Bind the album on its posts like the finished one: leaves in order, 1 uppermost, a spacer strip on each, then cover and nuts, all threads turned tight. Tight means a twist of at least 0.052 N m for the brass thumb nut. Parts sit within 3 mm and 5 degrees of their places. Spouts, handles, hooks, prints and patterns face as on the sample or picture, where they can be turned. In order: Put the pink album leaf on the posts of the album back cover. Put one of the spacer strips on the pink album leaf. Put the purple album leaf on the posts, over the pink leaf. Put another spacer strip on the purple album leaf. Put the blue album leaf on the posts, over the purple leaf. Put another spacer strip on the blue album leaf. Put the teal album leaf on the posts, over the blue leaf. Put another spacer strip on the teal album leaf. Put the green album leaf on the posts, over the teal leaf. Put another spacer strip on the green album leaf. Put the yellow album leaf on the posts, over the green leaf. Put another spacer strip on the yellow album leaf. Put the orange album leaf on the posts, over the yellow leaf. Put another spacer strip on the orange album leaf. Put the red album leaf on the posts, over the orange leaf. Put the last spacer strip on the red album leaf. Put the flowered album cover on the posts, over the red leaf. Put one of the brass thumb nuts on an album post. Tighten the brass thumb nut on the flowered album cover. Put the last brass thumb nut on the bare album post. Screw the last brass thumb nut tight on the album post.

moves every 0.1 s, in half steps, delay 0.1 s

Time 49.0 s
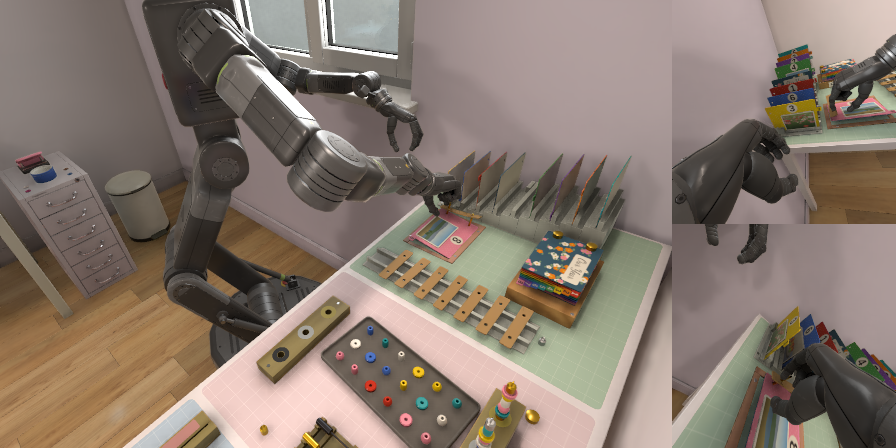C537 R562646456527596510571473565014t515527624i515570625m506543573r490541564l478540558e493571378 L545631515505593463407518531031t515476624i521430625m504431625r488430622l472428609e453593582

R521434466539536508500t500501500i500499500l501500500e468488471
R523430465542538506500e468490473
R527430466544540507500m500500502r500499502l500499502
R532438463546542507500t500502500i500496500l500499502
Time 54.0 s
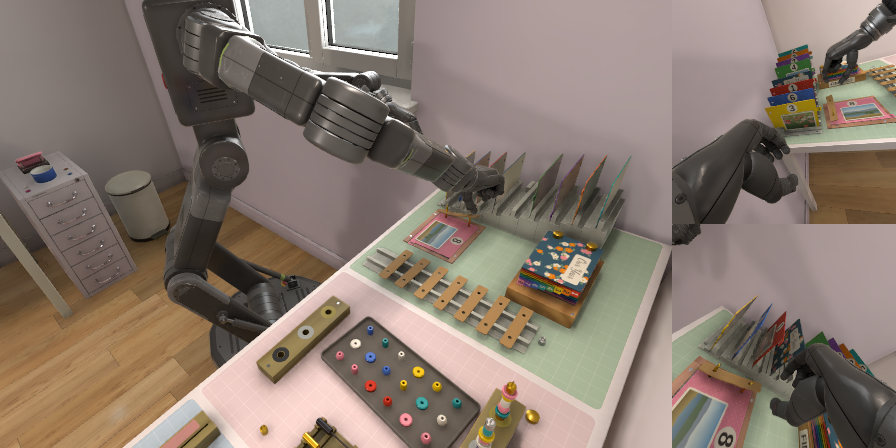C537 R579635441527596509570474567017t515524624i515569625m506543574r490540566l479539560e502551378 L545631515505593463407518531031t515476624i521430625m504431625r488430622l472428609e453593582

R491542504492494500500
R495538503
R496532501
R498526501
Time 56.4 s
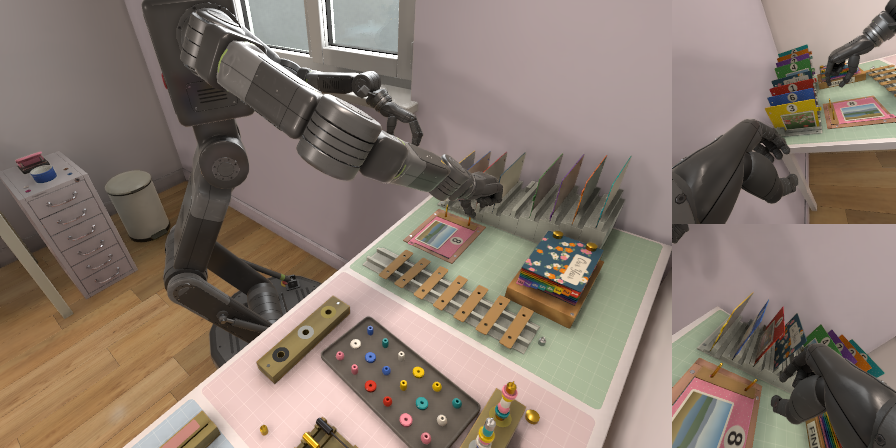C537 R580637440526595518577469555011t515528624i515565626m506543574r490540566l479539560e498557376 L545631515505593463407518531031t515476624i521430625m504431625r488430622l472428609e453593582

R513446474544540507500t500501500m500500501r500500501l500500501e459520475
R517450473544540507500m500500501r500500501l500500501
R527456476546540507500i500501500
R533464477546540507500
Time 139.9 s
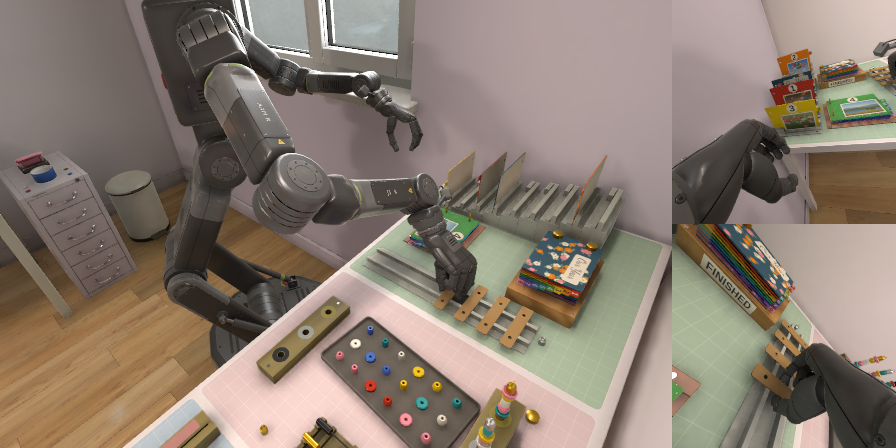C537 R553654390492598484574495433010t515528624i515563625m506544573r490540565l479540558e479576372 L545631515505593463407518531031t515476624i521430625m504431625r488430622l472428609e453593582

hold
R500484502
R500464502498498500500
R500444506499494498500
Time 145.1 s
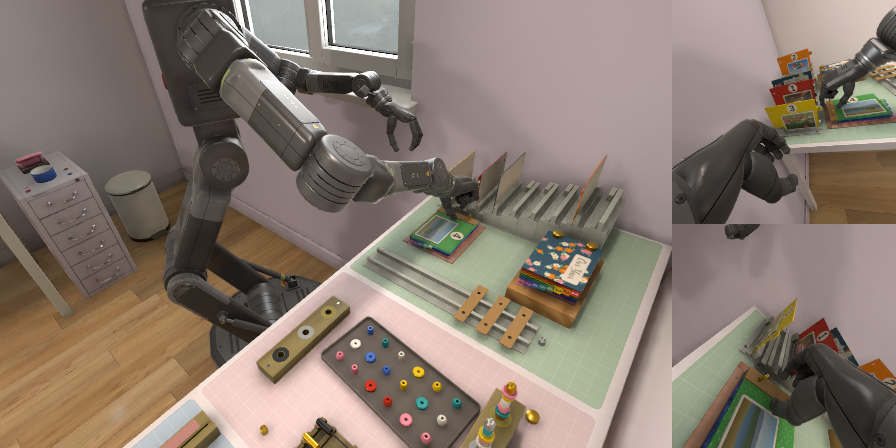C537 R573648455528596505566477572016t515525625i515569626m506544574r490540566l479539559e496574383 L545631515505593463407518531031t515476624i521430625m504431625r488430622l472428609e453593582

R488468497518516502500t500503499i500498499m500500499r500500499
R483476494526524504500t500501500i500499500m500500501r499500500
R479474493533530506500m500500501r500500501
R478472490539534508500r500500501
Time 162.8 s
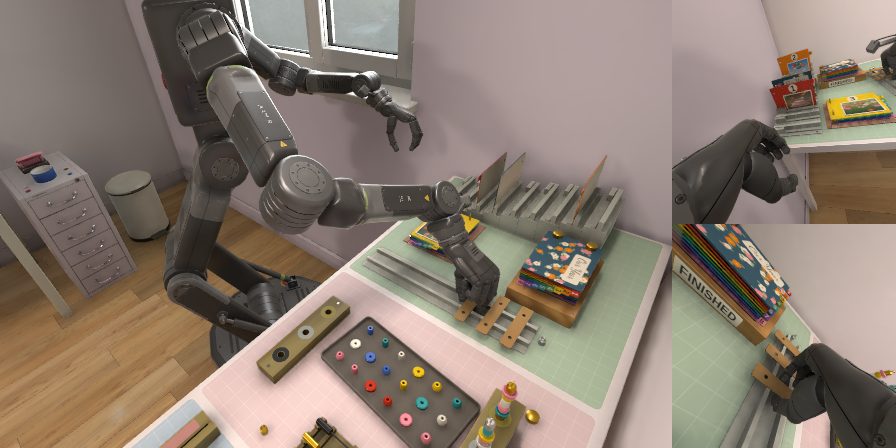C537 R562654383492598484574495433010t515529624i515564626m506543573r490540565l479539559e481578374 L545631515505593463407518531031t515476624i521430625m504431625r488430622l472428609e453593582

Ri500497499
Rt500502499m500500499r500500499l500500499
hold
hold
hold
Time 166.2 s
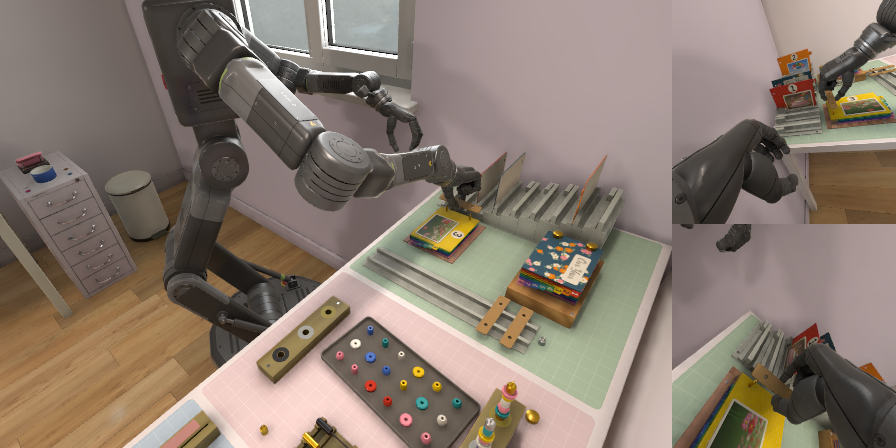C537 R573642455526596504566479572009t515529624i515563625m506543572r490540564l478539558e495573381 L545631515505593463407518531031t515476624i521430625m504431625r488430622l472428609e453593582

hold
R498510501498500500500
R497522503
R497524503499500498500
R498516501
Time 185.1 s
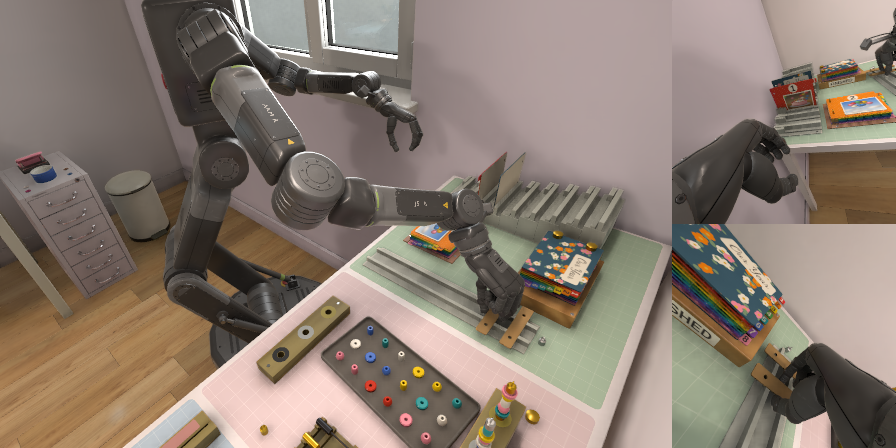C537 R570654374492598483574495433010t515528624i515563626m506543572r490540564l479539558e485578377 L545631515505593463407518531031t515476624i521430625m504431625r488430622l472428609e453593582

hold
Rt500503500
R498486501
R498464501r500501500
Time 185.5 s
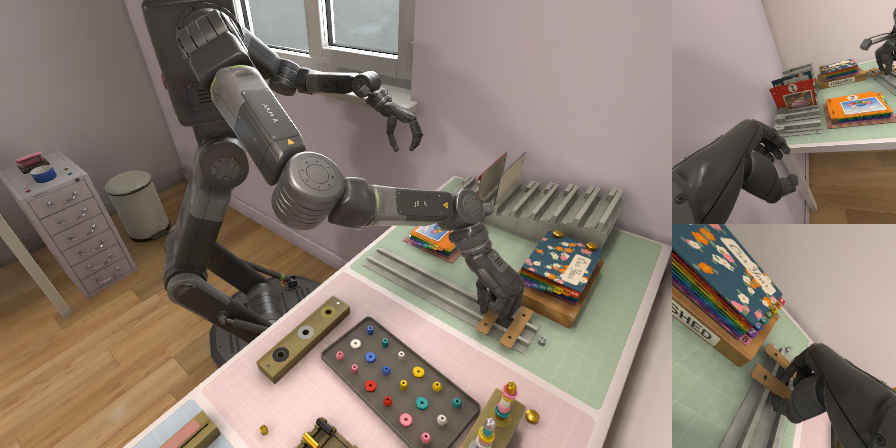C537 R570654374492598483574495433010t515528625i515563625m506543572r490540564l479539557e485578377 L545631515505593463407518531031t515476624i521430625m504431625r488430622l472428609e453593582

R496444507500496500500
R490434516500490500500
R483440533500482498500i500498500
R475456549501470496500t500502499
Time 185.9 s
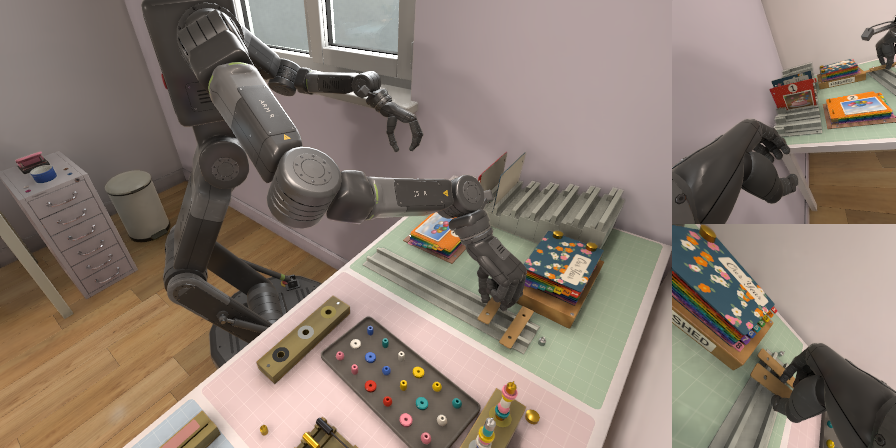C537 R570646376493598483576494435009t515528625i515563625m506543572r490541564l479539557e484574373 L545631515505593463407518531031t515476624i521430625m504431625r488430622l472428609e453593582

R464472569501458496500
R458478584501450496500m500500501l500500501
R460482599501444496500r500500501
R470486608499440496500t500502500e491476485
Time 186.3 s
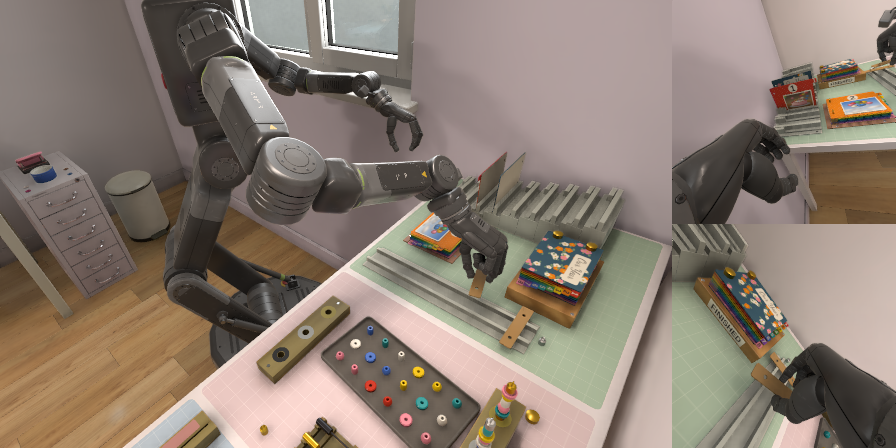C537 R564639388500598482590492457009t515528624i515563626m506543572r490541564l479539558e479566366 L545631515505593463407518531031t515476624i521430625m504431625r488430622l472428609e453593582

R484492612499438496500
R499494611501438494500
R507500611501440494500
R514500609501442494500
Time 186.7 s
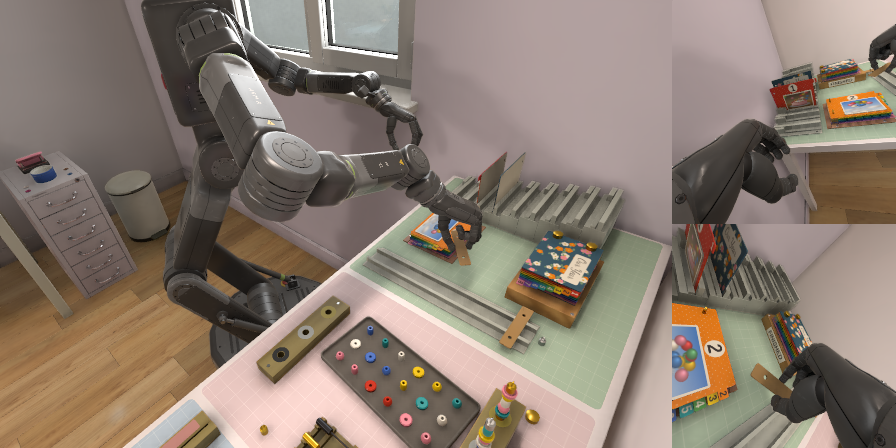C537 R561637410511598484599489499010t515528625i515563626m506543572r490541565l479539558e478565365 L545631515505593463407518531031t515476624i521430625m504431625r488430622l472428609e453593582

R514502609501442496500
R516500607501442494500
R516502601501446494500
R517502589501454494500
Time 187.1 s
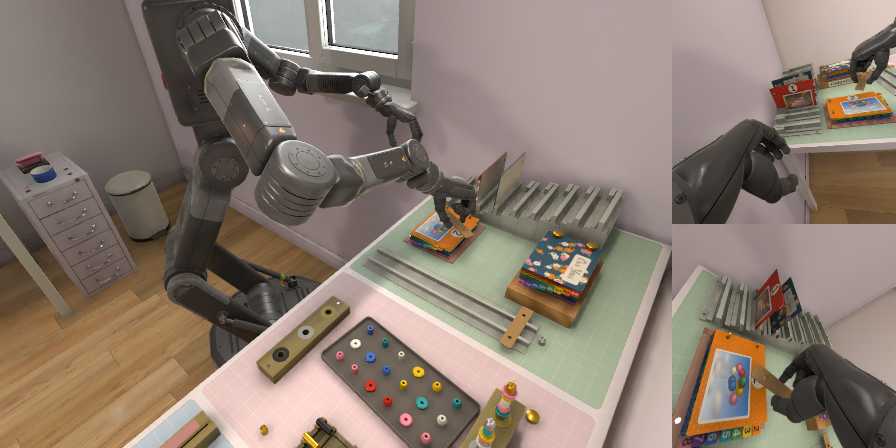C537 R564638432519598491591486538010t515528625i515563626m506543572r490541565l479539558e482571371 L545631515505593463407518531031t515476624i521430625m504431625r488430622l472428609e453593582

R520506577501462496500
R526510567500470498500
R529512557500478498500
R530512545500484498500
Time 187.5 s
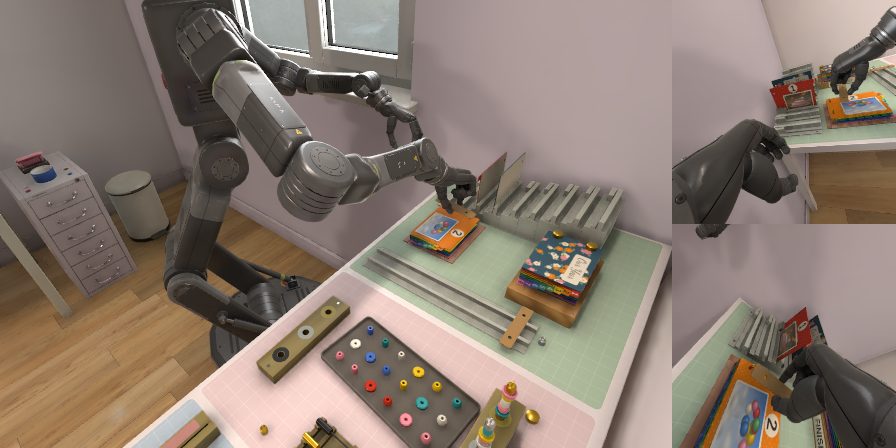C537 R568640449523597497577483562010t515528625i515563626m506543572r490541565l479539558e490575378 L545631515505593463407518531031t515476624i521430625m504431625r488430622l472428609e453593582

R521510530500490498500
R511504513
hold
hold
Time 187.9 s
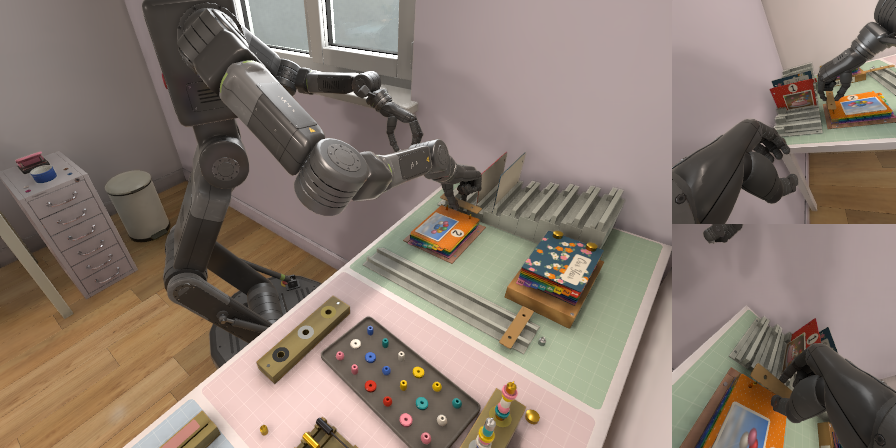C537 R573642455524597499572483568010t515528625i515563626m506543572r490541565l479539558e494577383 L545631515505593463407518531031t515476624i521430625m504431625r488430622l472428609e453593582

hold
hold
hold
hold
R497512503500500498500
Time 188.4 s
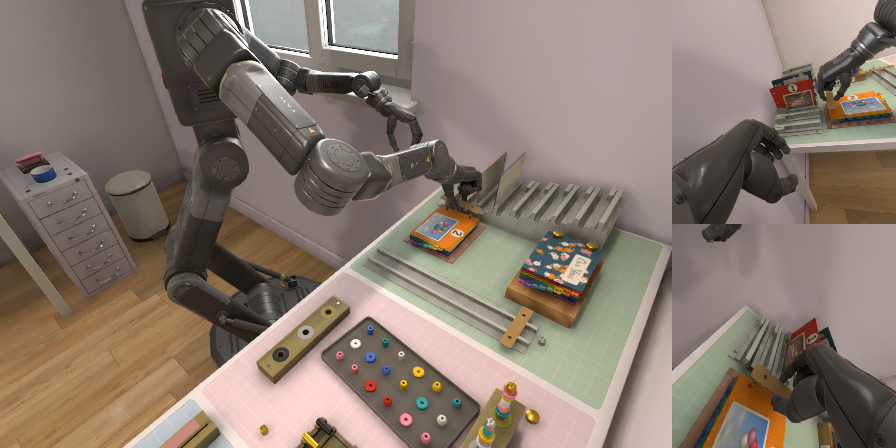C537 R573642455524597499572483568010t515528625i515563626m506543572r490541565l479539558e494577383 L545631515505593463407518531031t515476624i521430625m504431625r488430622l472428609e453593582

R495524503503502495500
R495528503
R498518501t500501500i500499500
hold
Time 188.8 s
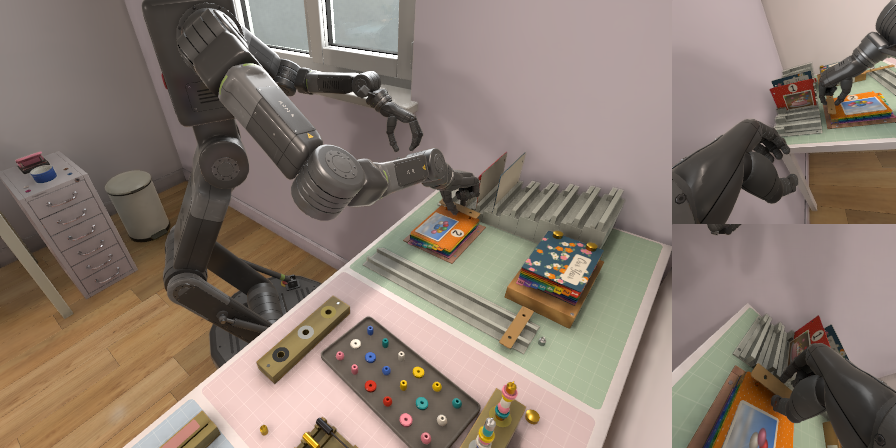C537 R573647455526596501572480567010t515528625i515563626m506543572r490541565l479539558e493580384 L545631515505593463407518531031t515476624i521430625m504431625r488430622l472428609e453593582

R498502501t500499500i500501500
R498498501i500501500
Rt500498500i500502500
Rt500497500i500503500
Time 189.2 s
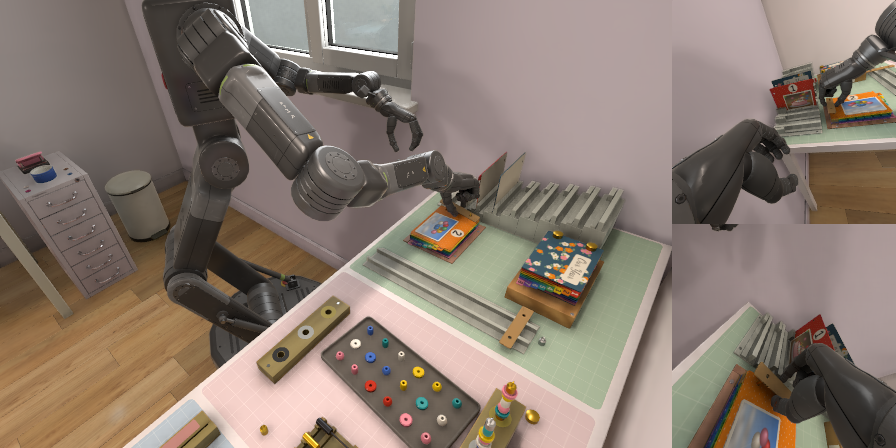C537 R573648456526596500572480567011t515528625i515564626m506543573r490541565l479539558e493580385 L545631515505593463407518531031t515476624i521430625m504431625r488430622l472428609e453593582

Rt500494500i500506500
Rm500500501r500500501l500500501
Rt501495500i500503500
Rm500500501
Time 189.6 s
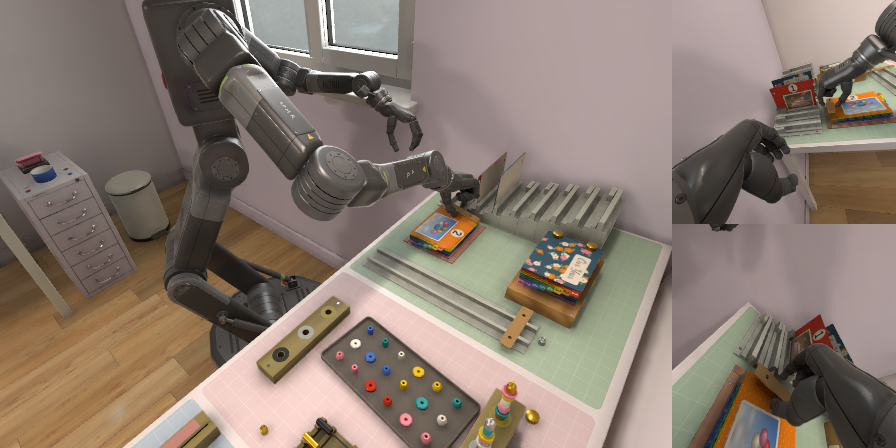C537 R573647456526596501572480567018t515523624i515570626m506543573r490541565l479539559e493580385 L545631515505593463407518531031t515476624i521430625m504431625r488430622l472428609e453593582

hold
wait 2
R492496506t500499500
R486494513
R483494518
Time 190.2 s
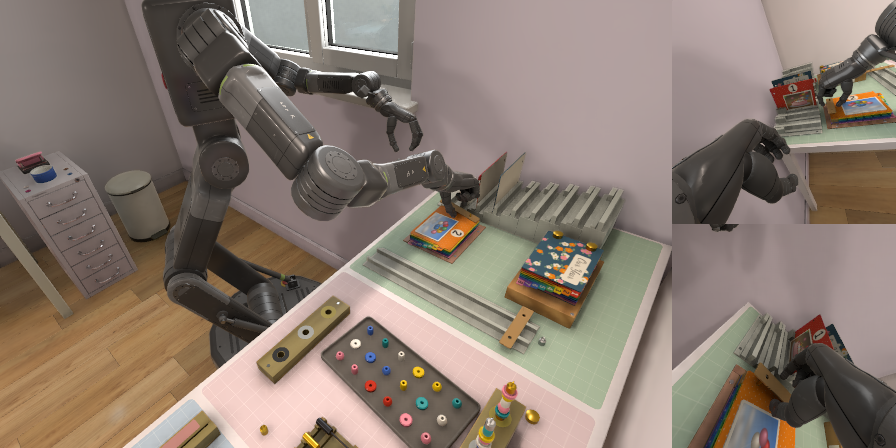C537 R573647456526596500572480567020t515522624i515570626m506543574r490541566l479539559e492580385 L545631515505593463407518531031t515476624i521430625m504431625r488430622l472428609e453593582

R481496518t500502500
R480498515
R482498514t500502500
R485498509
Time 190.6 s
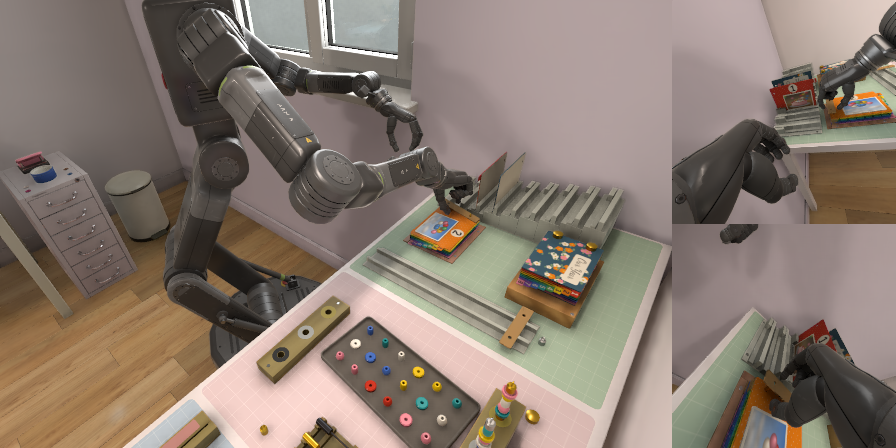C537 R569647459526596501572480567019t515523624i515570626m506543574r490541566l479539559e491582385 L545631515505593463407518531031t515476624i521430625m504431625r488430622l472428609e453593582

R489498503
R492498498
R495498497
R495498497
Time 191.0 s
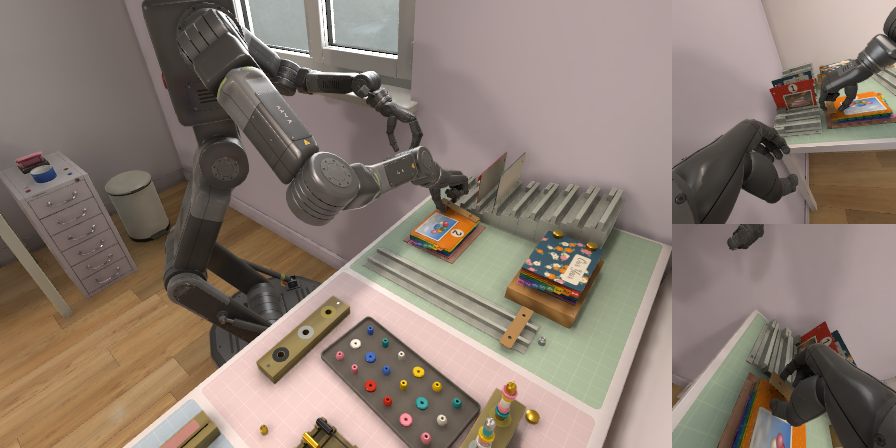C537 R567647460526596501572480567018t515524624i515570626m506543574r490541566l479539559e490583385 L545631515505593463407518531031t515476624i521430625m504431625r488430622l472428609e453593582

R495498497
R494498499
R494496499
hold
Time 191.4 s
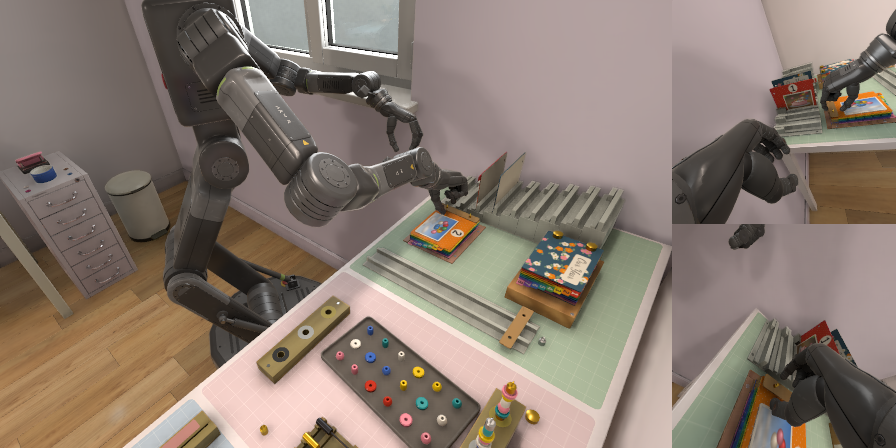C537 R567647459527596500572480567018t515524624i515570626m506543574r490541566l479539559e489583384 L545631515505593463407518531031t515476624i521430625m504431625r488430622l472428609e453593582

hold
hold
R498480501t500504500i500494499e506486491
R496462499502502500500
R497458495510508501500t500504500
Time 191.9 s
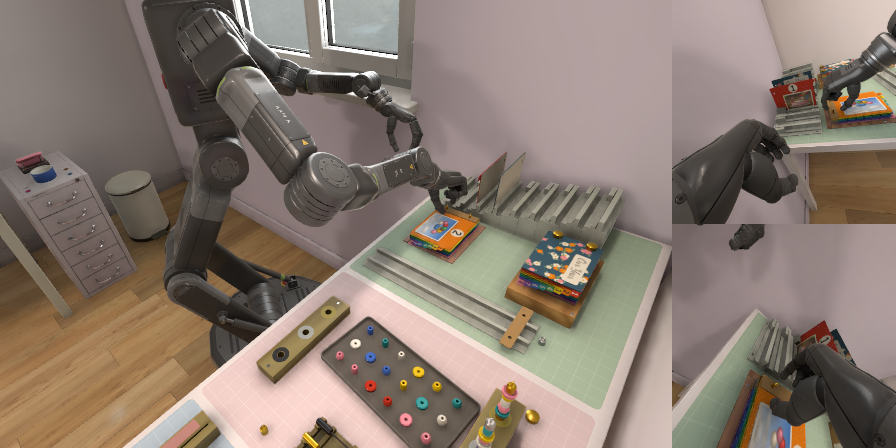C537 R566646459526596501572480567016t515525624i516569626m506543574r490541566l479539559e490582383 L545631515505593463407518531031t515476624i521430625m504431625r488430622l472428609e453593582

R496468491518516502500t500501500i500499500
R493476486526522503500i500499500m500500499r500500499l500500499
R494476482532528504500i499500500m500500501r500500501l501500500
R492476482538532505500t500501500i500499500m500500499r500500499
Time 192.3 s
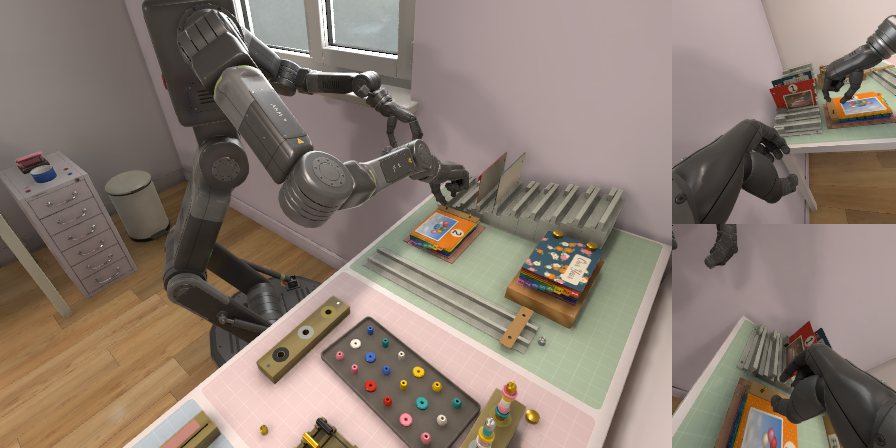C537 R566639457526596509578474557011t515528624i516565625m506543574r490541565l479539559e487580380 L545631515505593463407518531031t515476624i521430625m504431625r488430622l472428609e453593582

R493474480542536505500m500500501r500500501l500500501
R493474480544540505500t500502500i500499500m500500499r500500499l500500499
R495474480544540505500
R502476486544540505500m500501500r500499500l500501500
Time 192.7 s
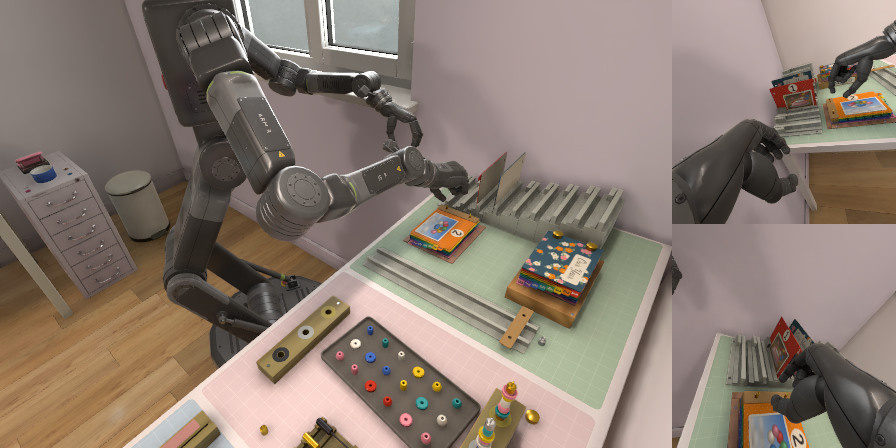C537 R565635454526592530590465527009t515529624i516564625m506543574r490541566l479539559e477585377 L545631515505593463407518531031t515476624i521430625m504431625r488430622l472428609e453593582

R507480489544540505500m500500501r500500501l500500501
R516486496544540505500
R521488499544538505500
R524490502544538505500
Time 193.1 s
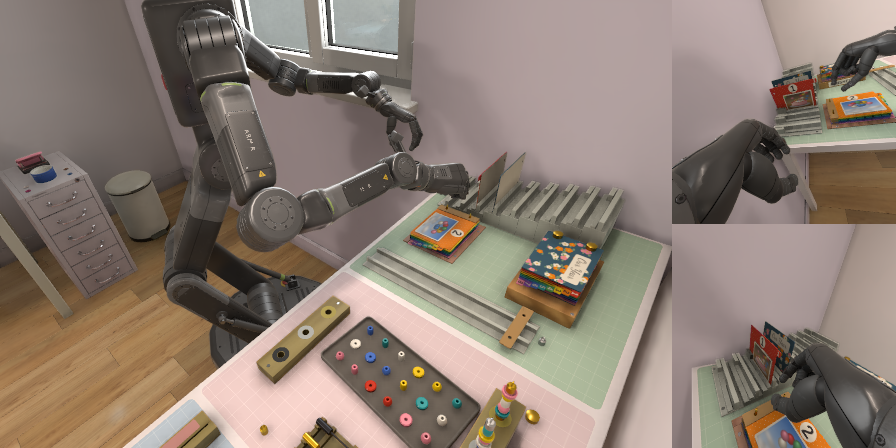C537 R567630452534581549594467490009t515530624i515564625m506543574r490540566l479539559e466596382 L545631515505593463407518531031t515476624i521430625m504431625r488430622l472428609e453593582

R524488504546540506500
R523490506544540505500
R523490506544540505500
R523488506542538505500e484540595
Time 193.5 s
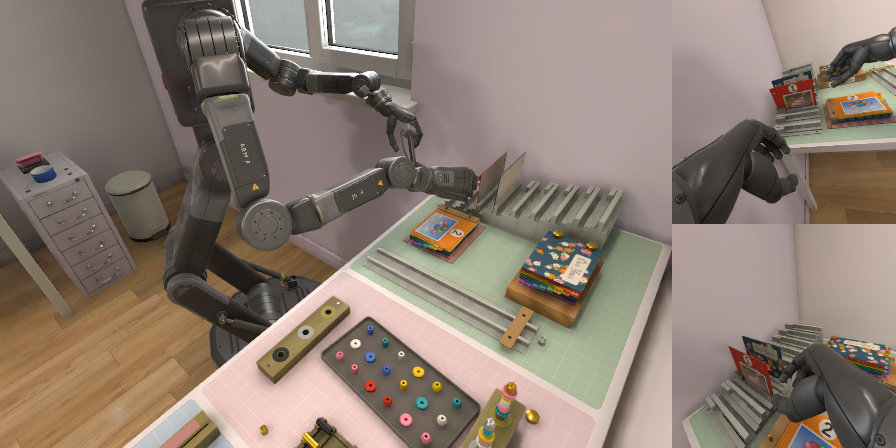C537 R573628453546565561588480456009t515530624i515564625m506543574r490540566l479539560e459608398 L545631515505593463407518531031t515476624i521430625m504431625r488430622l472428609e453593582

R521490505538534504500e489532592
R517490504532530502500e494524581
R513494505528524503500e497516561
R509494504522518503500e502508540
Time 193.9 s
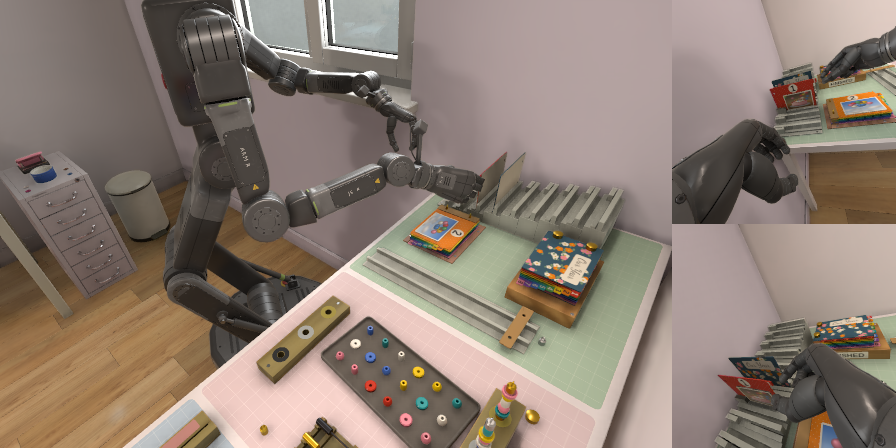C537 R578626454559549564575497433009t515530624i515564625m506543574r490540566l479539560e456615416 L545631515505593463407518531031t515476624i521430625m504431625r488430622l472428609e453593582

R508494502514512502500e504502524
R504496501506508500500e501502513
R500496500
R498498501500500500500
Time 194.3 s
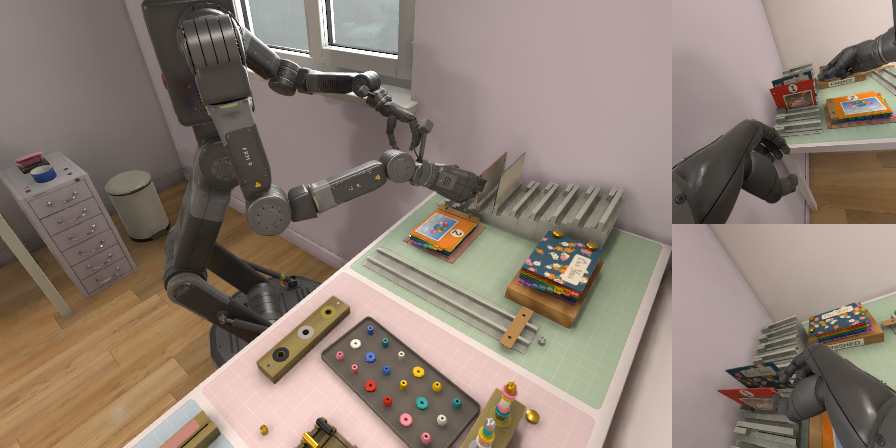C537 R580625454565543563567507427009t515530624i515564625m506543574r490540566l479539560e457616422 L545631515505593463407518531031t515476624i521430625m504431625r488430622l472428609e453593582

hold
hold
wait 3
R508502510e510498501
R518508519e523496500
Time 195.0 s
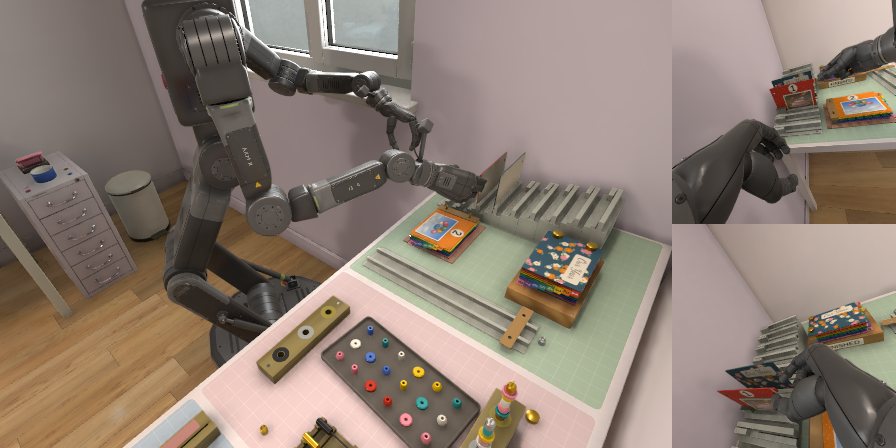C537 R580625454565543563567507426009t515530624i515564625m506543574r490540566l479539560e457616421 L545631515505593463407518531031t515476624i521430625m504431625r488430622l472428609e453593582

R525514525e531494500
R525516525e531494502
R523514522500502500500e526496511
R518510519
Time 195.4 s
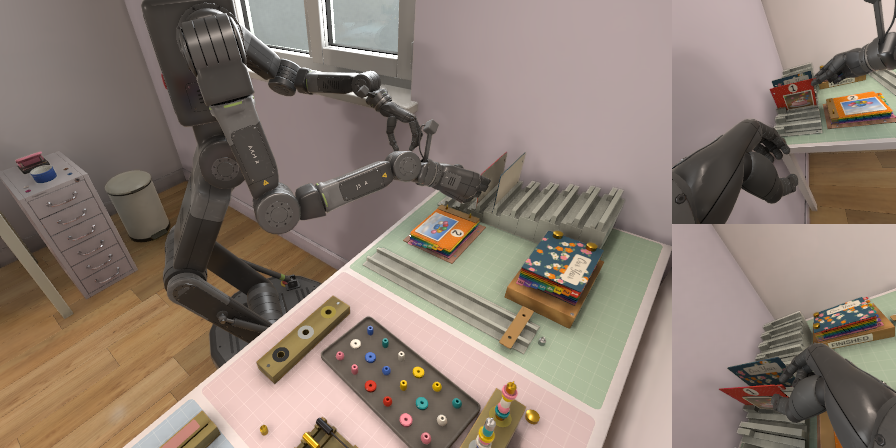C537 R584628458565543563567507426009t515530624i515564625m506543574r490540566l479539560e462615422 L545631515505593463407518531031t515476624i521430625m504431625r488430622l472428609e453593582

R509504513
R502500507
hold
R498498500t500502500i500498500
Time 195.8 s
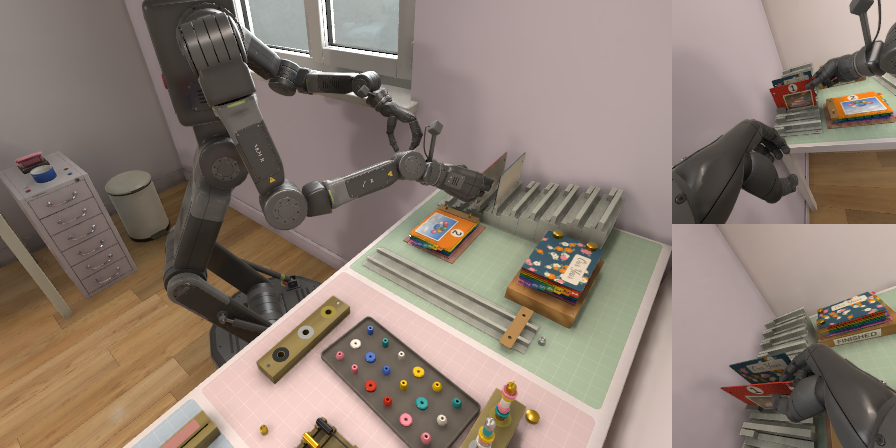C537 R587630461565542563567507426009t515530624i515564625m506543574r490540566l479539560e465615424 L545631515505593463407518531031t515476624i521430625m504431625r488430622l472428609e453593582

Rt499505500i500496500
hold
Rt500504500i500496500
Rt500504500i500496500
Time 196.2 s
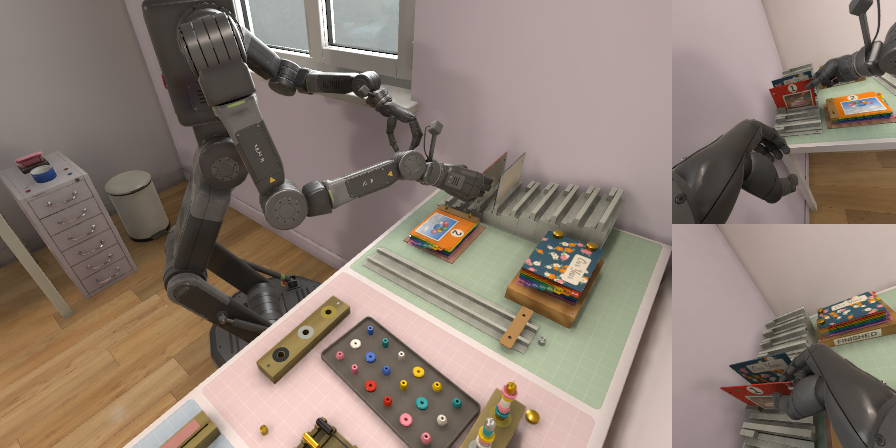C537 R587630461565542563567507426003t515534624i516561625m506543574r490540566l479539560e465615424 L545631515505593463407518531031t515476624i521430625m504431625r488430622l472428609e453593582

Rt500504500i500496500
Rt500504500i501495500
Rt500504500i501495500
Rt500505500i501495500
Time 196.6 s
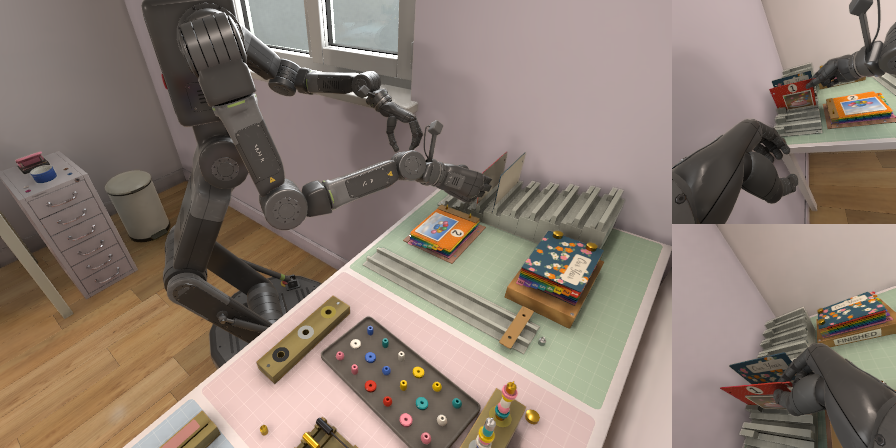C537 R587630461565543563567507426000t515538624i516556626m506543574r490540566l479539560e465615424 L545631515505593463407518531031t515476624i521430625m504431625r488430622l472428609e453593582

Rt500501499i500498499
Rt501505498i501495498m500500499r500500499l500500499
Rt501509496i501491496m500500497r500500497l501500497
Rt501511496i502490496
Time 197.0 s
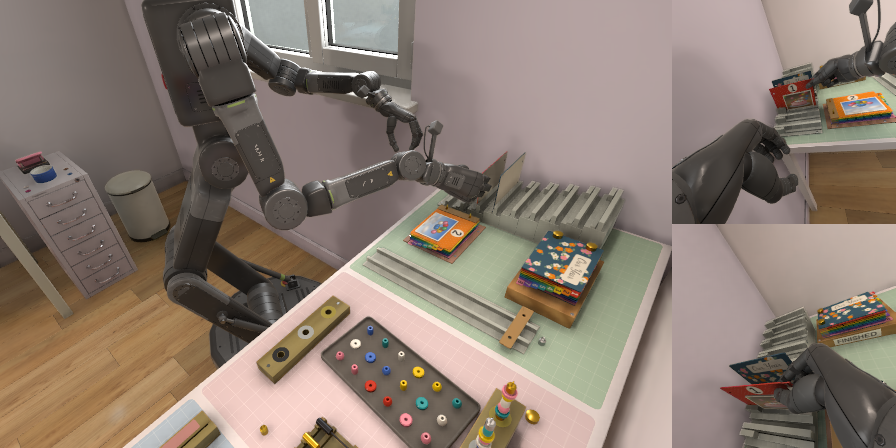C537 R587630461565543563567507426000t515540624i517553625m506543574r490540566l479539559e465615424 L545631515505593463407518531031t515476624i521430625m504431625r488430622l472428609e453593582

Rm500500497r500500497l501501497
Rm500500497r500500497l500500497
Rm500500497l500500498
Rm500500497r500500497l500500498
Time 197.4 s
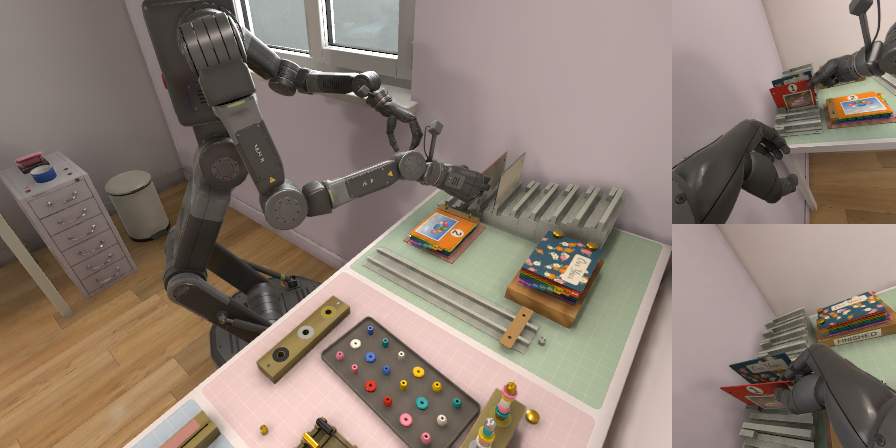C537 R587630461565543563567507426000t515541624i517553625m506543570r490540562l479540555e465615424 L545631515505593463407518531031t515476624i521430625m504431625r488430622l472428609e453593582

hold
R498484501m500500497r500501497l500501498
R498462501
R490446491m500500497l500501498
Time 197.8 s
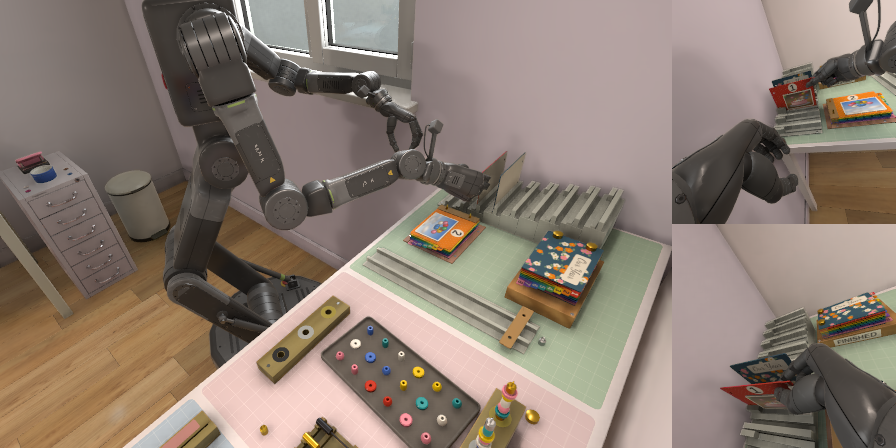C537 R587628461565543563567507426000t515541624i517553625m506543566r491541558l479540553e465615424 L545631515505593463407518531031t515476624i521430625m504431625r488430622l472428609e453593582

R475446475m500501498r499501498
R456462454
R436482434e445494426
R423494421
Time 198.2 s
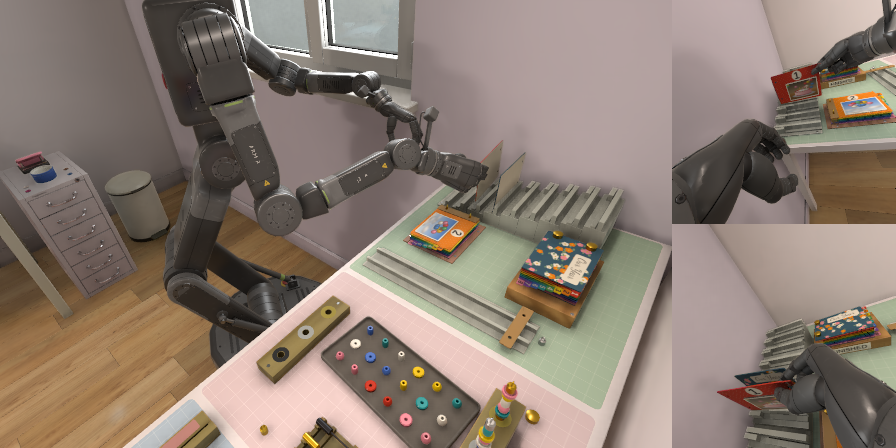C537 R581619455565543563567507426000t515541624i517553625m506544563r490542556l478541551e462615418 L545631515505593463407518531031t515476624i521430625m504431625r488430622l472428609e453593582

R418498415m500501499r500502499l500501500
R418498415
R420498418
R430498426506500508500e429458424
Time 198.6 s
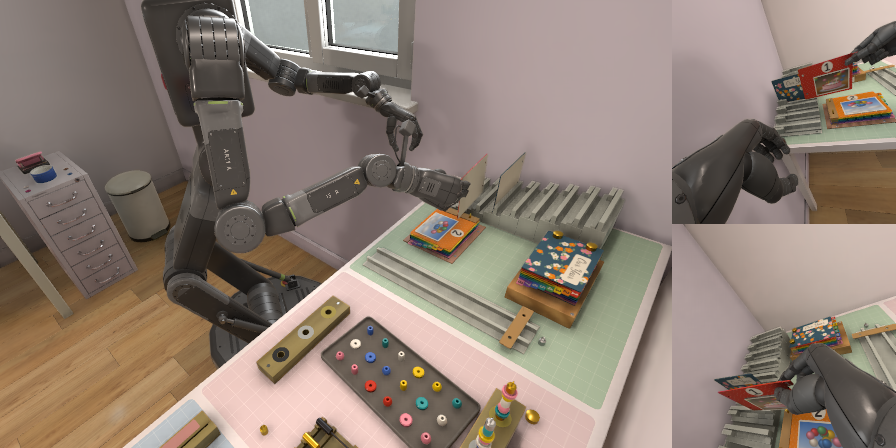C537 R565619437565543563567507426000t515541624i517553625m506545563r490543556l478542551e446612402 L545631515505593463407518531031t515476624i521430625m504431625r488430622l472428609e453593582

R445502439514502518500e458452423
R466504456523504531500e493454430
R485508478531506541500e524460440
R499508489533508548500
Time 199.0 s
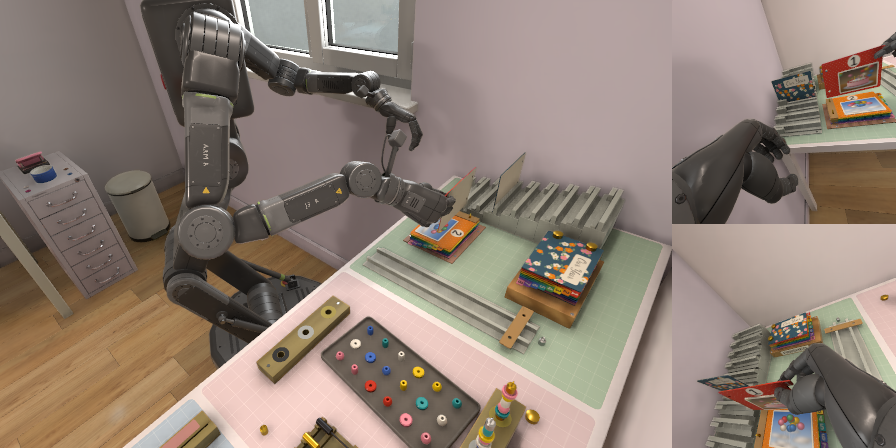C537 R555620426560544567563525426000t515541624i517553625m506545563r490543556l478542551e437603387 L545631514505593463407518531031t515476624i521430625m504431625r488430622l472428609e453593582

R502508492536508553500
R502510492536508553500t502510496
R502510492537508551500
R500510492536508553500
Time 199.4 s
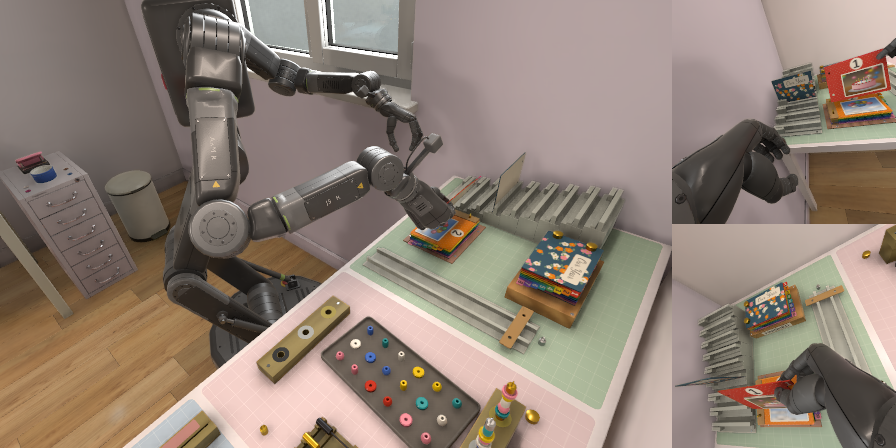C537 R555623424548546575543562434000t515541624i517553625m506545563r490543556l478542551e446597379 L545631515505593463407518531031t515476624i521430625m504431625r488430622l472428609e453593582

R500510492538506553500
R501510490539506551500
R501510490537508551500
R500510492537508551500
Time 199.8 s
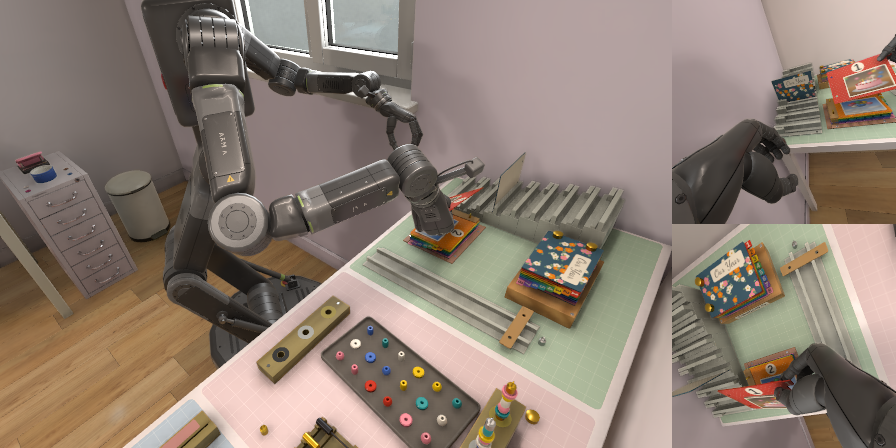C537 R555625422536540584512587453000t516541623i517553625m506545563r490543556l478542551e457593377 L545631515505593463407518531031t515476624i521430625m504431625r488430622l472428609e453593582

R500512494535506548500
R500520498530506543500
R507530506526504537500
R509536513520504528500
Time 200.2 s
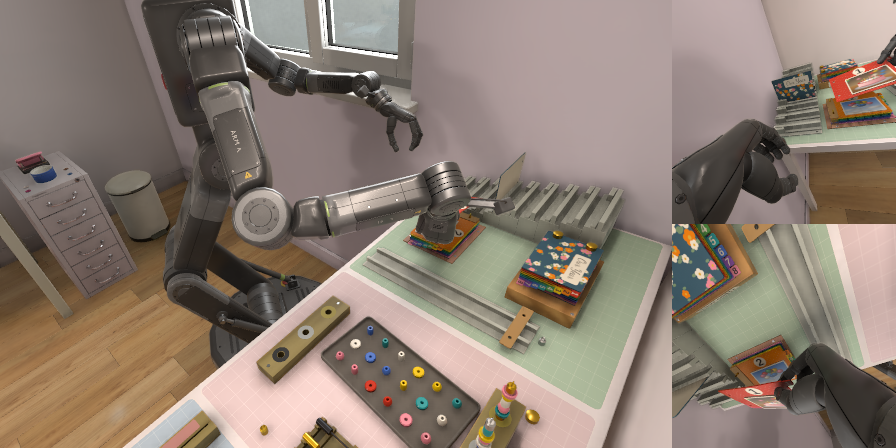C537 R555628421529531591480595474000t516541623i517553625m506545563r490543556l478542551e466592379 L545631515505593463407518531031t515476624i521430625m504431625r488430622l472428609e453593582

R511534513515504520500
R508524510509502513500
R502510507
hold
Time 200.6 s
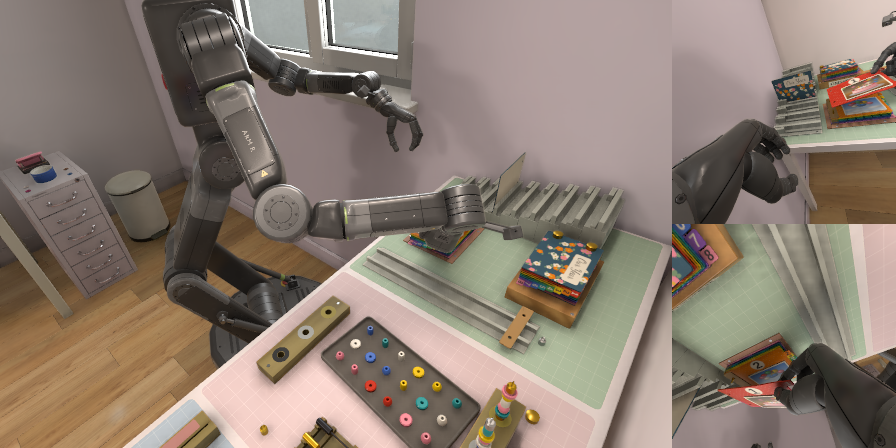C537 R558635424527525593467593484000t516541623i517553625m506545563r490543556l478542551e473594384 L545631515505593463407518531031t515476624i521430625m504431625r488430622l472428609e453593582

hold
hold
hold
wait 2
R499510504501500504500t503509497i501490496
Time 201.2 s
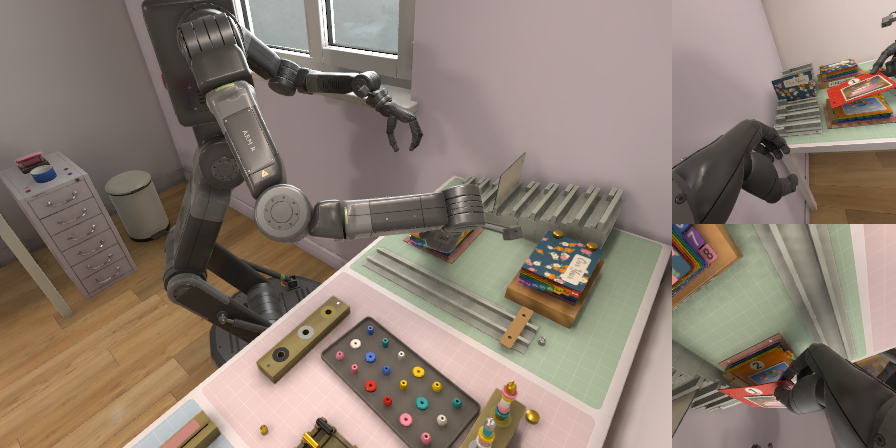C537 R557635424527526593467593484000t516541623i517553625m506545563r490543556l478542551e474594384 L545631515505593463407518531031t515476624i521430625m504431625r488430622l472428609e453593582

R500520506502500507500
R502522507
R501514504
R500512502
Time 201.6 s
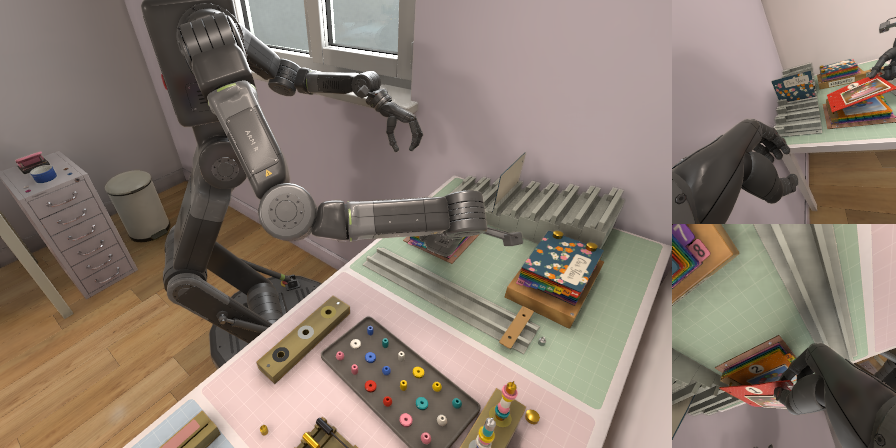C537 R558638424526525593465592485000t516541624i517552625m506545563r490543556l478542551e475595386 L545631515505593463407518531031t515476624i521430625m504431625r488430622l472428609e453593582

R498512501
R498512501
R498512501
R500512502500500498500
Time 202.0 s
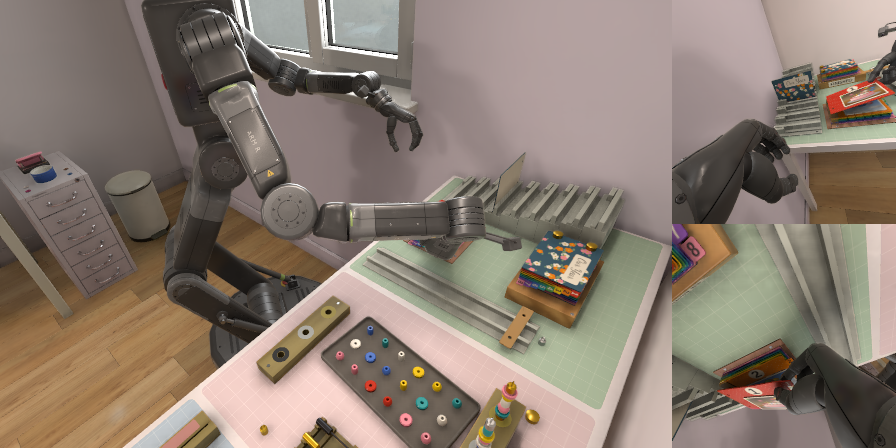C537 R558641425526525593465592485000t516541624i517552625m506545563r490543556l478542551e476595387 L545631515505593463407518531031t515476624i521430625m504431625r488430622l472428609e453593582

R500512502503500497500
R498512500506500493500
R496514499508500494500
R496508499505500495500
